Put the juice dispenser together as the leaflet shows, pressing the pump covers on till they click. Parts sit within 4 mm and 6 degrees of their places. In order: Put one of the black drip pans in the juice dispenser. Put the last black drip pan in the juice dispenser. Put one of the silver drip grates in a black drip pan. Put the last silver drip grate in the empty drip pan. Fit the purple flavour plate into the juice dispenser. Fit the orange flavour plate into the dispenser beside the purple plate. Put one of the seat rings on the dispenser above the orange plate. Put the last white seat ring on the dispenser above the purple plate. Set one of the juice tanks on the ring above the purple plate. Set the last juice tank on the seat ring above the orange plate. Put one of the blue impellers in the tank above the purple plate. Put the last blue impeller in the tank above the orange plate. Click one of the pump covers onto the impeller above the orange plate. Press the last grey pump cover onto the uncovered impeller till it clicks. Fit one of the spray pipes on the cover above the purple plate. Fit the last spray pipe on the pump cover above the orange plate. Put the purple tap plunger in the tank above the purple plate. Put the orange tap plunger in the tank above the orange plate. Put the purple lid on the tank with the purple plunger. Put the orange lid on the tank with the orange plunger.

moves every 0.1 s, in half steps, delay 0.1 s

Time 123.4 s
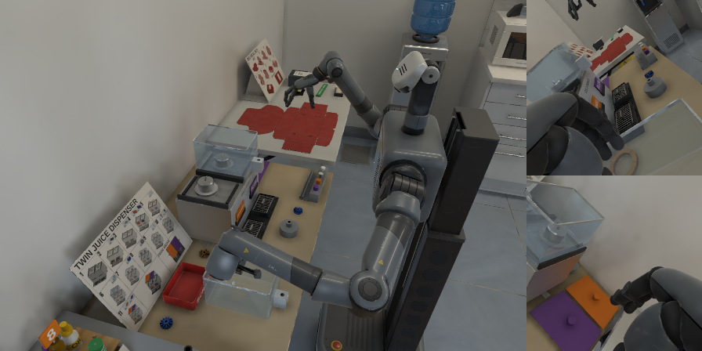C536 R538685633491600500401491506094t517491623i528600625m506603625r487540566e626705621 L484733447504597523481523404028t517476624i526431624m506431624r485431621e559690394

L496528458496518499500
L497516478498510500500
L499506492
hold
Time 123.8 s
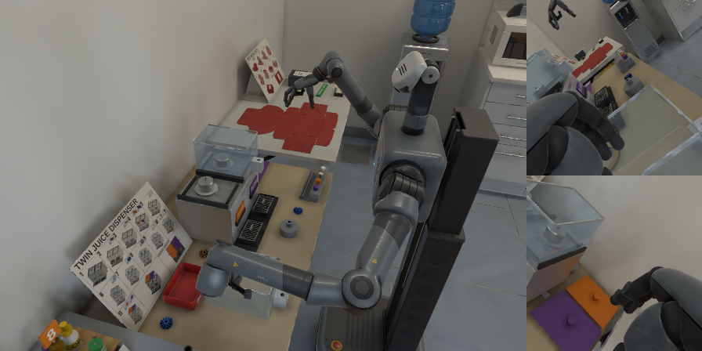C536 R538686633491600500401491506094t517491623i528600625m506603625r487540566e626705621 L483738441506598521473522406028t517476624i526431624m506431624r485431621e557691395

hold
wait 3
L498502500
hold
hold
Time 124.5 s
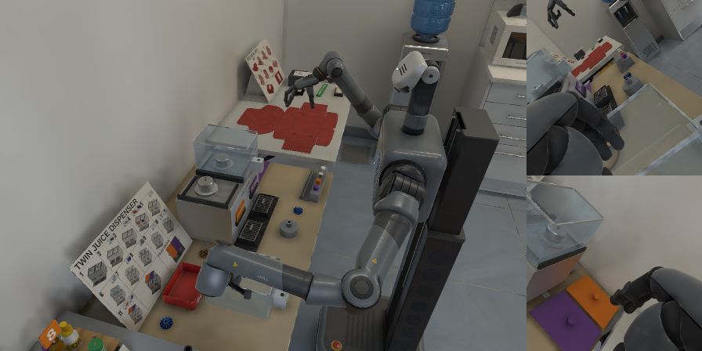C536 R538686633491600500401491506094t517491623i528600625m506603625r487540566e626705621 L483738441506598521473522406028t517476624i526431624m506431624r485431621e556691396

L502516502498500500500
L504534501
L502542502498502498500
L500544500
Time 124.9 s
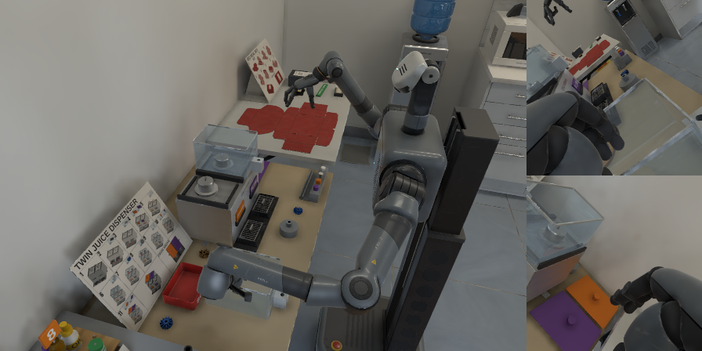C536 R538686633491600500401491506094t517491623i528600625m506603625r487540566e626705621 L484744441506598519473520406028t517476624i526431624m506431624r485431621e556693397

L500542500500500500500
L502542500t500496500i500501500m500503500r500503500
L502542500t500494500i500503500m500505500r500505500
L500542500r500505500
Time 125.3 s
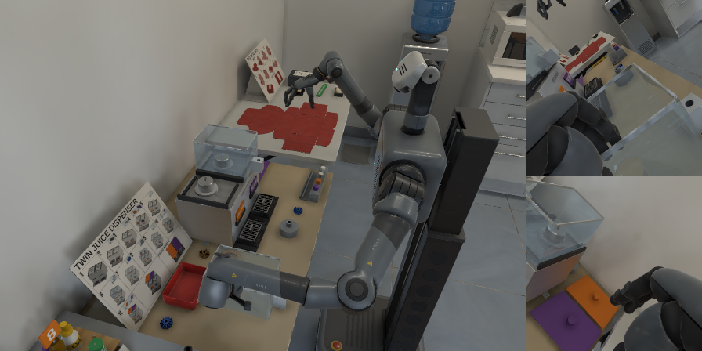C536 R538686633491600500401491506094t517491623i528600625m506603625r487540566e626705621 L484752441507598520473521406026t517474624i526431624m506432624r486432621e556696399

L500538500t500495500i500503500m500505500r500506500
L500532500t500496500i500503500m500505500r500506500
L500518498t500496500i500503500m500505500r501506500
Lt500496500i500503500m500505500r501506500
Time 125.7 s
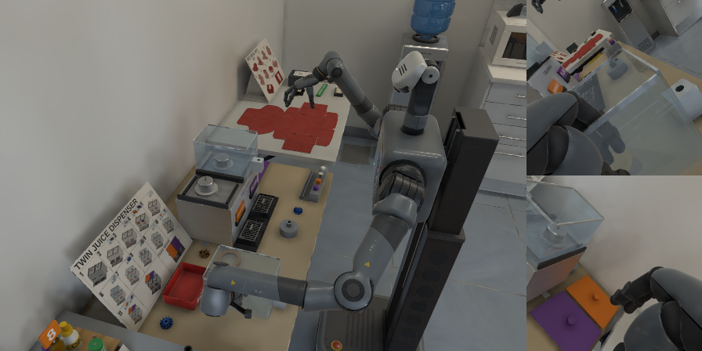C536 R538686633491600500401491506094t517491623i528600625m506603625r487540566e626705621 L484760441507598520473521406013t517467624i525436624m506440625r486441621e555699401

Lt500496500i500503500m500505500r501506500
Lt500496500i500503500m500505500r501506500
Lt500496500i500503500m500505500
Lt500501500i500504501m500505500r500501499
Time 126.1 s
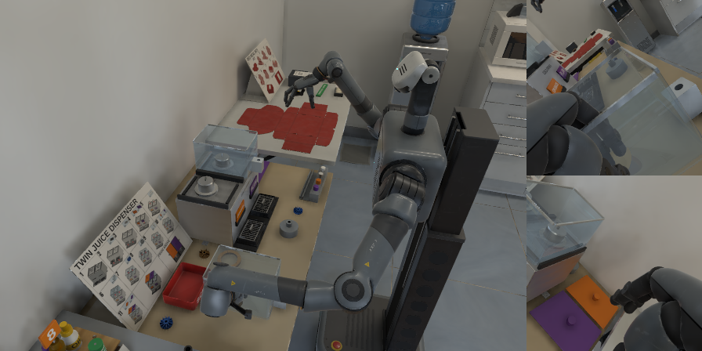C536 R538686633491600500401491506094t517491623i528600625m506603625r487540566e626705621 L484760441506598519473520406005t517464624i525439624m506446625r487446622e555699401

L500500500t500501500
Li500505500m500500499
L500498500i499507499
L500484500t500497499i500503499m500502499
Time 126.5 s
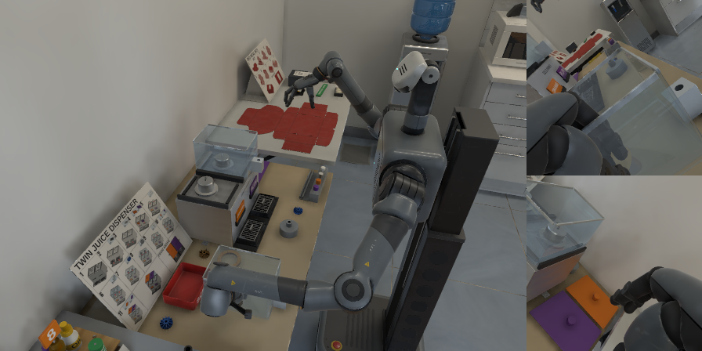C536 R538686633491600500401491506094t517491623i528600625m506603625r487540566e626705621 L484760441506598519473520406003t517465624i524445625m506446625r487446621e555699401

L500470500t502481494i499508497m500507498r500502499e502482488
L500466500t504467484i499515492m500511495r500504498
L500468500t507459476i498521488m500514492r500506497
L500480500m500515491
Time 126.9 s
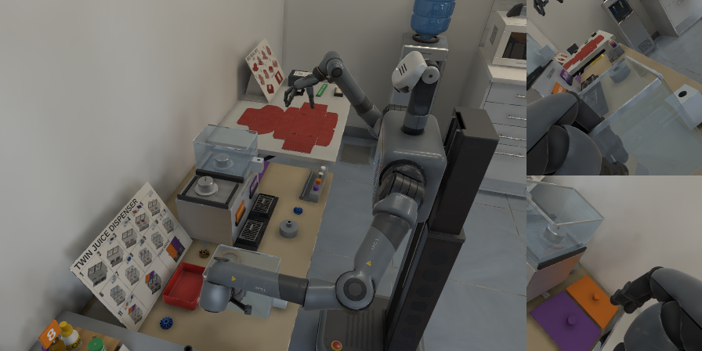C536 R538686633491600500401491506094t517491623i528600625m506603625r487540566e626705621 L484754441506598519473520406000t516460623i524447624m506447625r487446621e556696399

L500490500i498522488m500516491
L500494500t507462478i498523488
L500494500
hold
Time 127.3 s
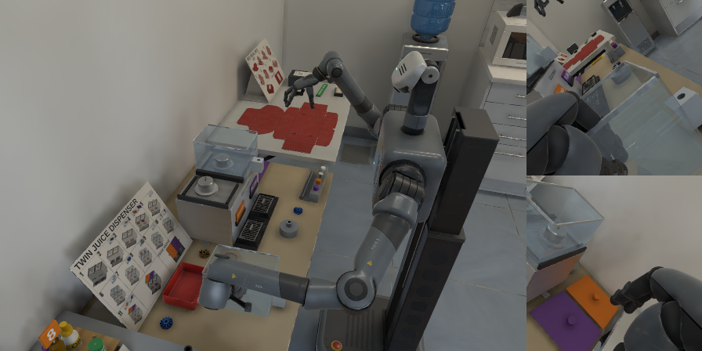C536 R538686633491600500401491506094t517491623i528600625m506603625r487540566e626705621 L484753441506598519473520406000t516460623i524447624m506448625r487447620e556696399

hold
hold
L500494502
hold
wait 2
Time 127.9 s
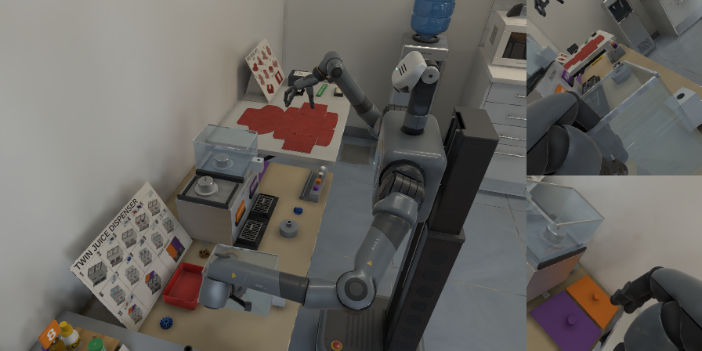C536 R538686633491600500401491506094t517491623i528600625m506603625r487540566e626705621 L484753441506598519473520406000t516460623i524447624m506448625r487447620e556696399

L502476500
L502456500
L502450500
L502456500
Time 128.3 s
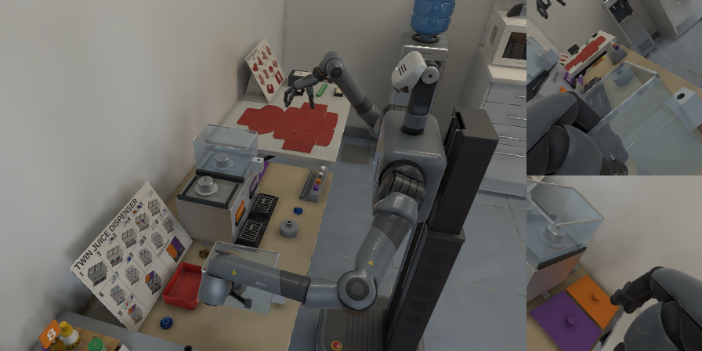C536 R538686633491600500401491506094t517491623i528600625m506603625r487540566e626705621 L484748441506598518473519406000t516460623i524447624m506448625r487447620e556694398

L500472500
hold
hold
hold
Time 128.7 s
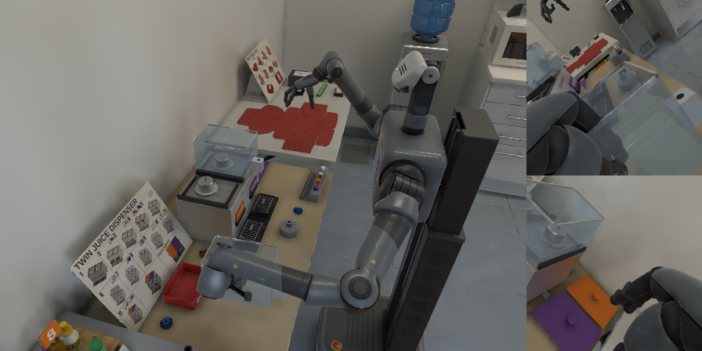C536 R538686633491600500401491506094t517491623i528600625m506603625r487540566e626705621 L484742441506598519473520406000t516460623i524447624m506448625r487447620e556692396

hold
L502498500504500499500m500516490
hold
hold
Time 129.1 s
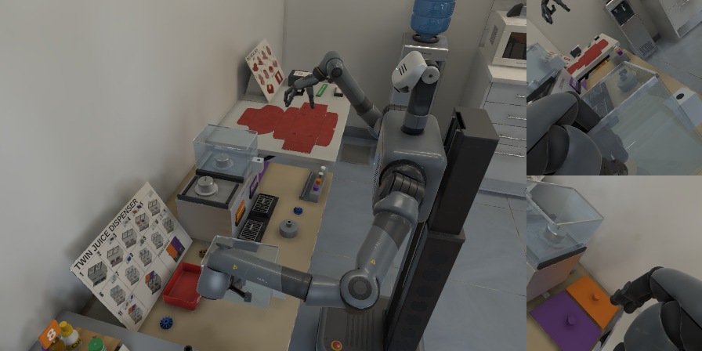C536 R538686633491600500401491506094t517491623i528600625m506603625r487540566e626705621 L484743441506598519473520406000t516460623i524447624m506448625r487447620e556692397

hold
L503476508
L500452516
L494428527504500499500
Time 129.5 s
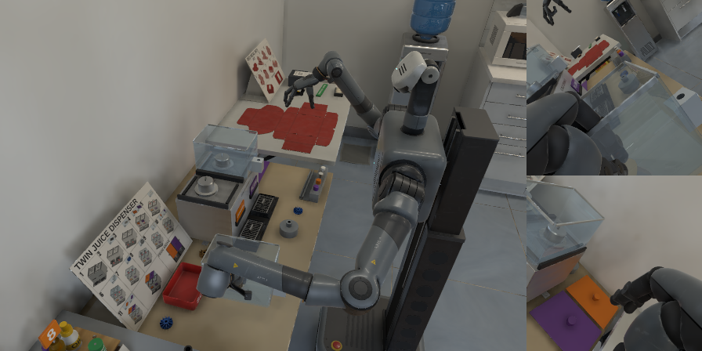C536 R538686633491600500401491506094t517491623i528600625m506603625r487540566e626705621 L484738442506598519473520406000t516460623i524447624m506448625r487447620e556691396

L487414536
L478406544504502499500
L471406549e458474518
L467406553e451474525
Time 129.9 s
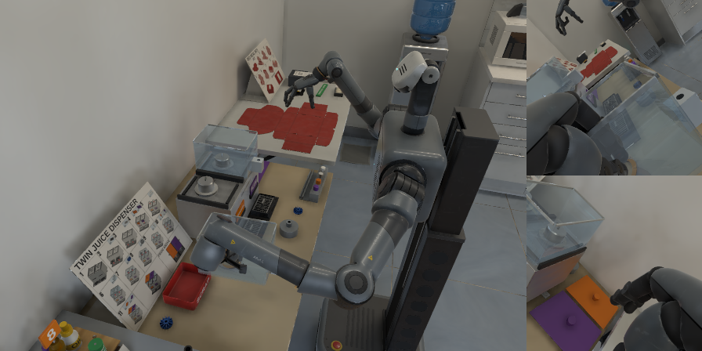C536 R538686633491600500401491506094t517491623i528600625m506603625r487540566e626705621 L479719452507598520472522406000t516460623i524447624m506448625r487447620e550686398

L464408556504500499500e448474532
L463416562
L462420568504502499500t507463478m500517489r500504498
L458430573504502499500
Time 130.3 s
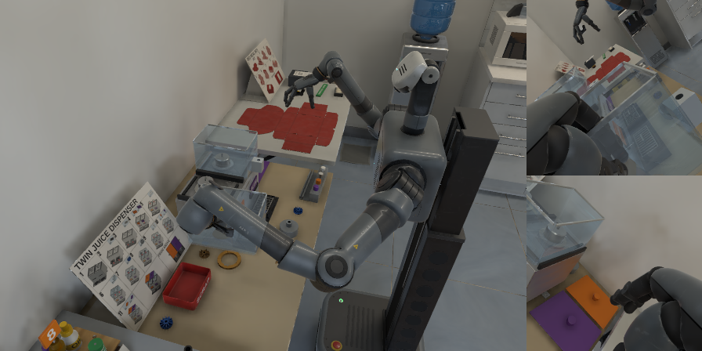C536 R538686633491600500401491506094t517491623i528600625m506603625r487540566e626705621 L471701465508597521472522407000t516460623i524447624m506448625r487448620e537681407

L455436579506500499500
L454448586506500499500
L455456592
L455466594504502501500
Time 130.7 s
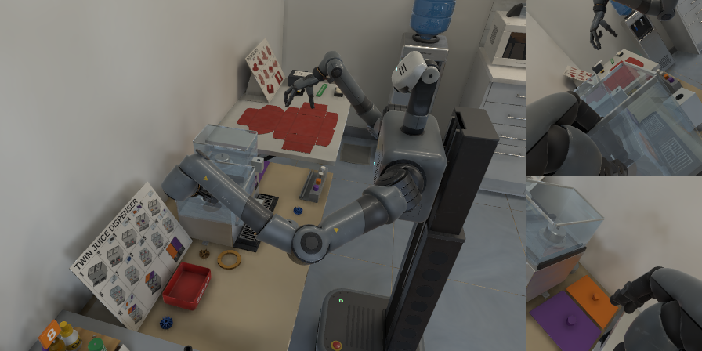C536 R538686633491600500401491506094t517491623i528600625m506603625r487540566e626705621 L462690482509597523471525407000t516460623i524447624m506448625r487447620e527677419

L458476597506502501500
L462488601508502499500
L467498602508502499500
L478510596508502501500
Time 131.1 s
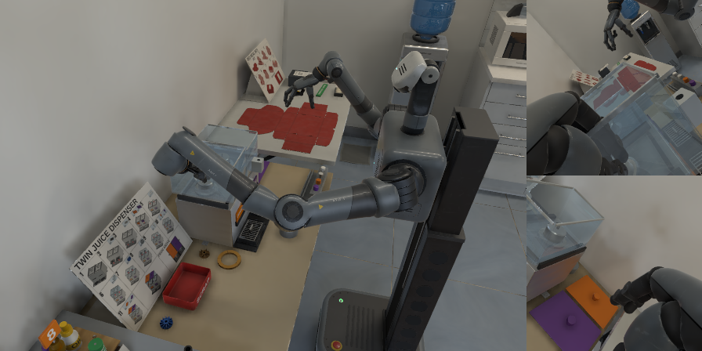C536 R538686633491600500401491506094t517491623i528600625m506603625r487540566e626705621 L452687506511596526469528409000t516460623i524447624m506448625r487447620e517667446

L488520585508502501500
L495524563508502499500
L498520541508502499500
L499510518
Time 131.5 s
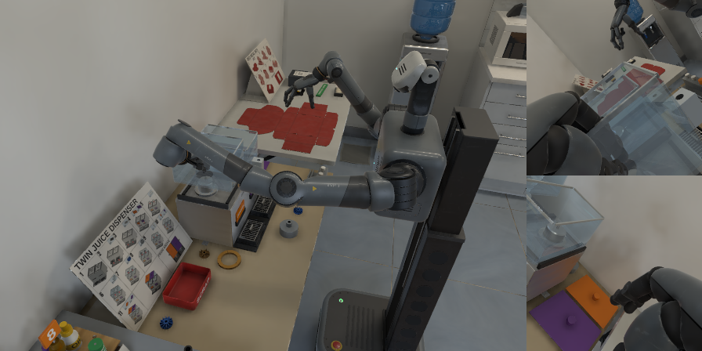C536 R538686633491600500401491506094t517491623i528600625m506603625r487540566e626705621 L450692522512595529468532411000t516460623i524447624m506448625r487448620e516664460

hold
hold
hold
hold
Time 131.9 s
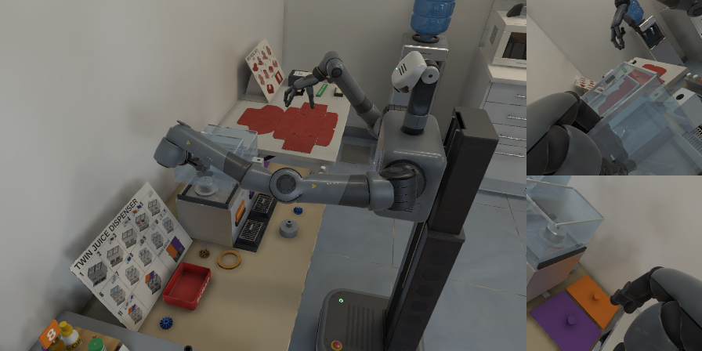C536 R538686633491600500401491506094t517491623i528600625m506603625r487540566e626705621 L450692522512595530468532411000t516461623i524447624m506448625r487448620e516663461

hold
L500510500t507463479i498523487m500518488r500503499
L500522502
L500526502502502500500
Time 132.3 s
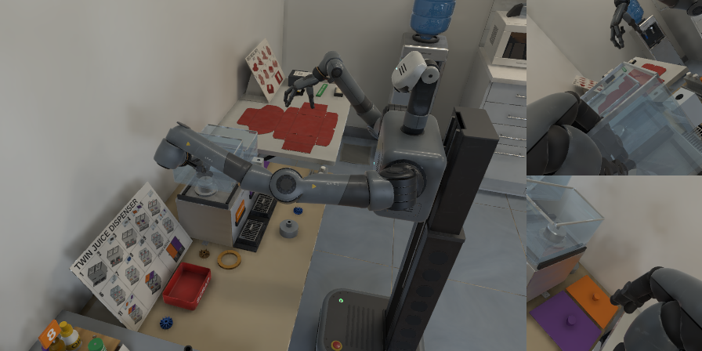C536 R538686633491600500401491506094t517491623i528600625m506603625r487540566e626705621 L450694522512595530468532411000t517461623i524447624m506448624r487448620e516664461

L500520500
L500514500
L502512500
L502512500
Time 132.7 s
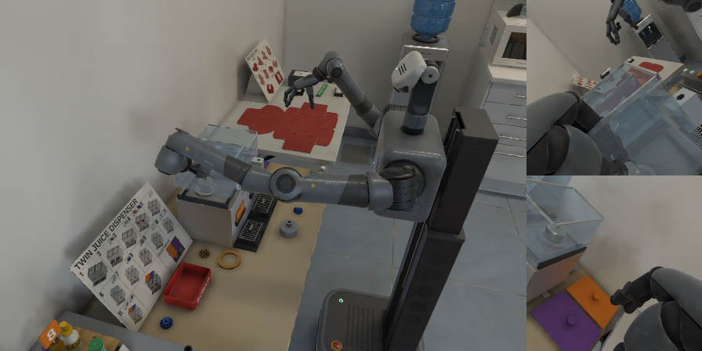C536 R538686633491600500401491506094t517491623i528600625m506603625r487540566e626705621 L450699523512595530467532411000t517461623i524447624m506448624r487447620e517665463

L502518498
L502524500
L500528500
L500526500
